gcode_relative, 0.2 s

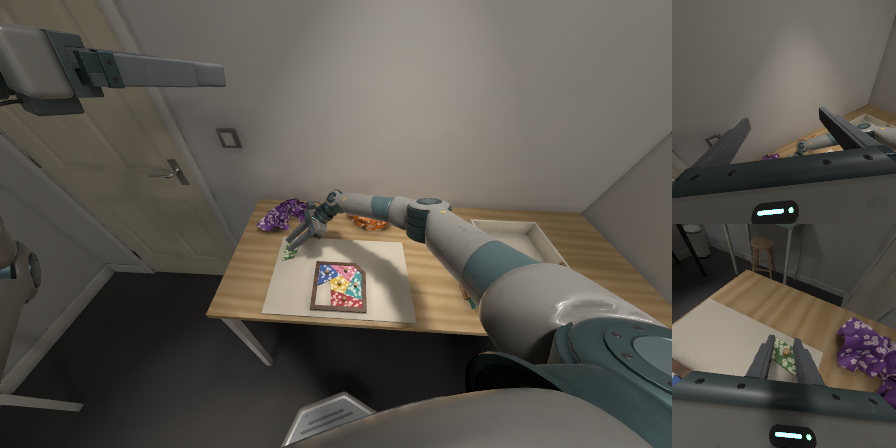R 715 -13 938, -1 76 -65, 100 1 -1, 34. L 552 76 1557, 67 -70 -24, -72 -69 2, 128. Camera 135 -22 1638, 66 -20 -73, -29 -96 0

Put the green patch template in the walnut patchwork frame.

T1 G91 G1 X3.4 Y3.4 Z-3.5 A-0.2 B0.0 C0.0 S34.4
T2 G91 G1 X0.0 Y0.4 Z0.0
